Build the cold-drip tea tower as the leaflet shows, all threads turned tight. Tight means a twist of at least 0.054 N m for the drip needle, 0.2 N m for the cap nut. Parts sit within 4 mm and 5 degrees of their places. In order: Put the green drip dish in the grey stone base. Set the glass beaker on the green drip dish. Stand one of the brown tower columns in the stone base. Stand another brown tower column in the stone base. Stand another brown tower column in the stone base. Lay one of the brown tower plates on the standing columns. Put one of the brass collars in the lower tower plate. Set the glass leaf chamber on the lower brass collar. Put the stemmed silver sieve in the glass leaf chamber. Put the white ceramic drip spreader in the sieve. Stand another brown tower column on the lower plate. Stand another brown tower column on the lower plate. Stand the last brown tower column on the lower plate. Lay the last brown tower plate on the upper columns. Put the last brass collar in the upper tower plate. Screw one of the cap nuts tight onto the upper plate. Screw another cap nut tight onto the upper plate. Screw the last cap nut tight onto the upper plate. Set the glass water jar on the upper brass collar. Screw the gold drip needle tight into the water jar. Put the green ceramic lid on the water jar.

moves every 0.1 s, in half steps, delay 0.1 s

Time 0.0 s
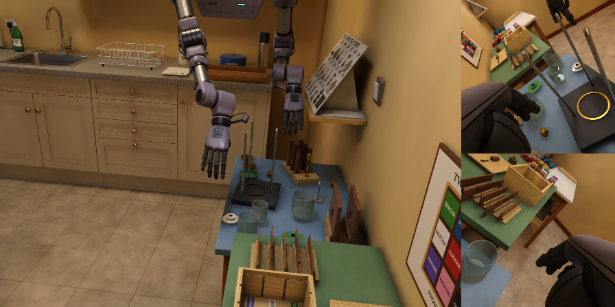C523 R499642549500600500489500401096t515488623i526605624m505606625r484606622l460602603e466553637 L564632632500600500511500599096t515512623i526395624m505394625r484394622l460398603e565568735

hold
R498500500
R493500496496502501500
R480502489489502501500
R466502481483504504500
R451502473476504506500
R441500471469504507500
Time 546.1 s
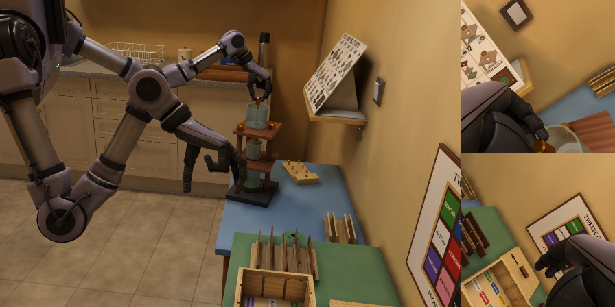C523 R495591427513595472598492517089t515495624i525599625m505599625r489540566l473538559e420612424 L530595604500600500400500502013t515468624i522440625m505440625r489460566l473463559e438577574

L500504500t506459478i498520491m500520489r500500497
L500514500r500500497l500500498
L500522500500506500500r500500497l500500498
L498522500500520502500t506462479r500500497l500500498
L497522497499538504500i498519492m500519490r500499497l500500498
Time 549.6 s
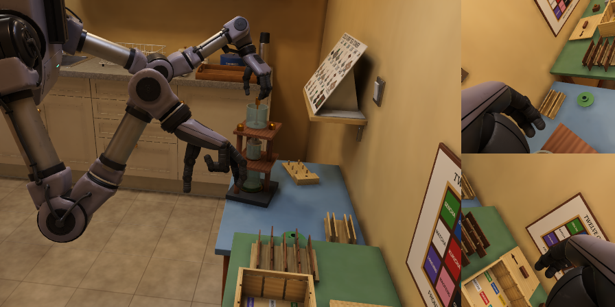C523 R495591427513595472598492517089t515495624i525599625m505599625r489540566l473538559e420612424 L524590592496600504421495561045t515483625i523423625m505423625r489460566l473462559e442568577

L477558436499474498500
L481544452499478496500
L487530468499484498500
L496514484
hold
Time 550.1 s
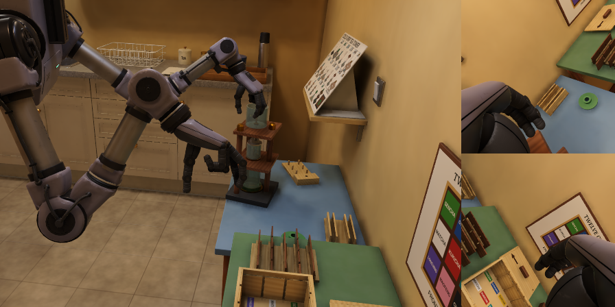C523 R495591427513595472598492517089t515495624i525599625m505599625r489540566l473538559e420612424 L519602579497600502410497544046t515484625i523423625m505423625r489460566l473462559e434587564

hold
hold
B501499500
B506493499
B514484499
B523474499
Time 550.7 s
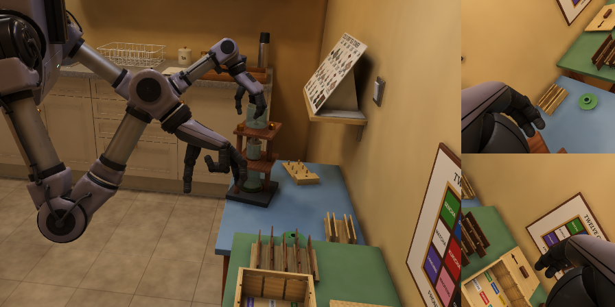C523 R495592427513595472598492517089t515495624i525599625m505599625r489540566l473538559e421612423 L520602578497600502411496544046t515484625i523423625m505423625r489460566l473462559e435587563

B530465498
L502500499 B535459497
B539454497
B542451497
B542451497
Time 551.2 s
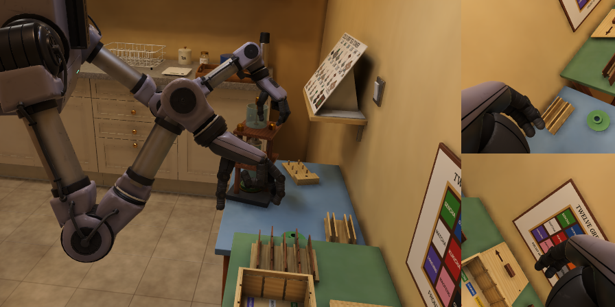C523 R515592410512595472598492516089t515495624i525599625m505599625r489540566l473538559e441612407 L541602562497600502411496545046t515484625i523423625m505423625r489460566l473462559e455587547

B541452498
B538456498
B534460498
B527468498
B520477498
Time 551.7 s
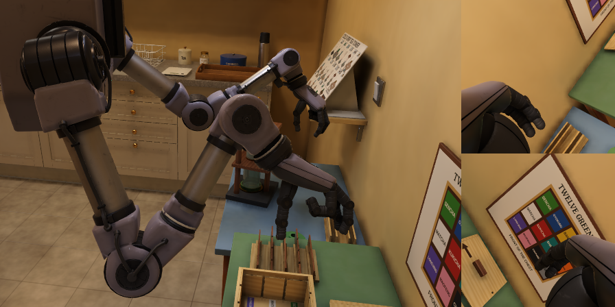C523 R540591389512595472599492515089t515495624i525599625m505599625r489540566l473538559e465612387 L567602540497600502411497546046t515484625i523423625m505423625r489460566l473462559e481587527

B512487499
hold
hold
hold
hold
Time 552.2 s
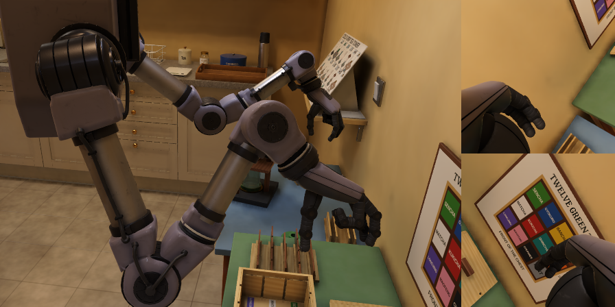C523 R546592383512595472599492515089t515495624i525599625m505599625r489540566l473538559e472612382 L574602535497600502411496546046t515484625i523423625m505423625r489460566l473462559e488587521

hold
hold
L493524496498498500500
L486552490
L483578487498496500500
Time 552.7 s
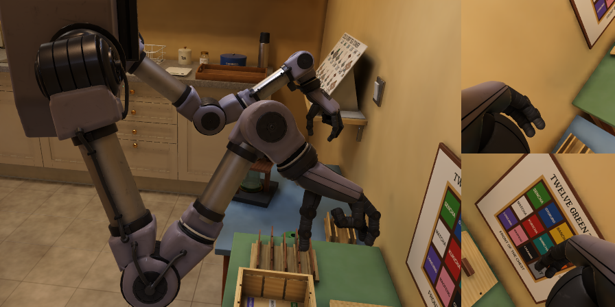C523 R547591384512595472599492515089t515495624i525599625m505599625r489540566l473538559e472612382 L574604534497600502411497546046t515484625i523423625m505423625r489460566l473462559e487589521

L484592490499494498500
L486598490
L486602488499496498500
L487600484
L484602484
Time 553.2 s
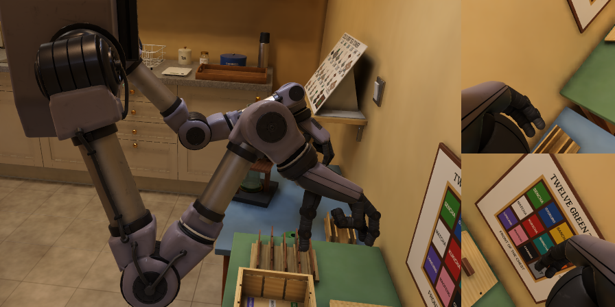C523 R547591383512595472599492515089t515495624i525599625m505599625r489540566l473538559e472612382 L570627531498600500410499543046t515484625i523423625m505423625r489460566l473462559e477599518

L482600483500498500500
L481600485
L481600485499496498500
L483600485499496498500
L485600484500494498500
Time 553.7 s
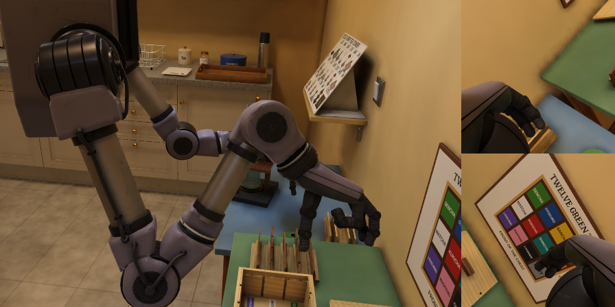C523 R547591383512595472599492515089t515495624i525599625m505599625r489540566l473538559e472612382 L565654527499600499409499541046t515484625i523423625m505423625r489460566l473462559e469605514

L491590485502494499500
L491576487502496499500
L494554492500496498500
L497528497
hold
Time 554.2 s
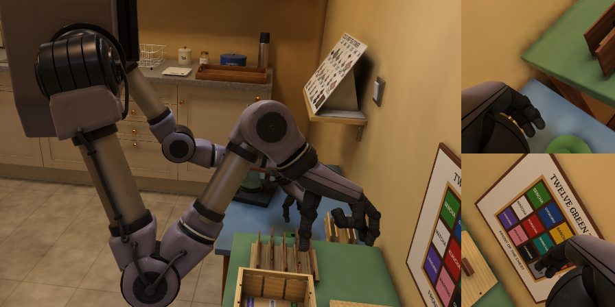C523 R547591383512595472599492515089t515495624i525599625m505599625r489540566l473538559e472612382 L562676524499600500407500537046t515484625i523423625m505423625r489460566l473462559e467606512

L500500500
hold
L498504500
L496526501502500500500
L494548500
L496552501
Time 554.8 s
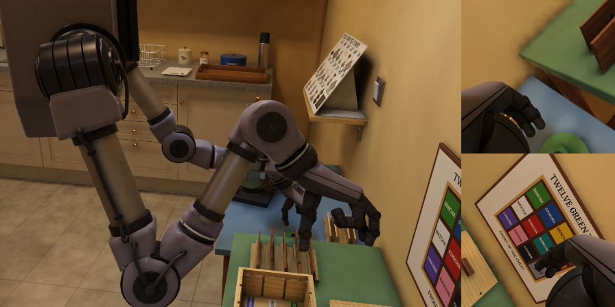C523 R547591383512595472599492515089t515495624i525599625m505599625r489540566l473538559e472612382 L562680524500600500407500536046t515484625i523423625m505423625r489460566l473462559e468606512

L500542502
L500526502
hold
hold
L500500498t500498500i500501500m500502500
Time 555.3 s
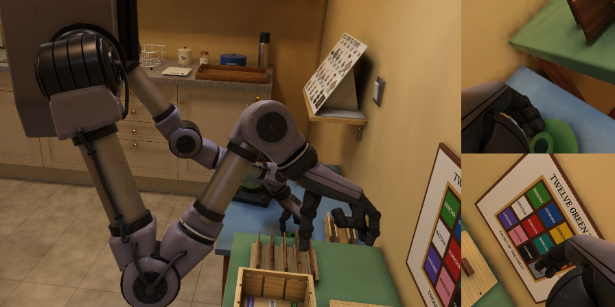C523 R547591383512595472599492515089t515495624i525599625m505599625r489540566l473538559e472612382 L561689524500600500407500536046t515484625i523423625m505423625r489460566l473462559e472603514

Lt500494500i500505500m500505500
Lm500505500
Lt500495500i500505500m500505500
Lt500495500i500504500m500505500
Li500504500m500505500
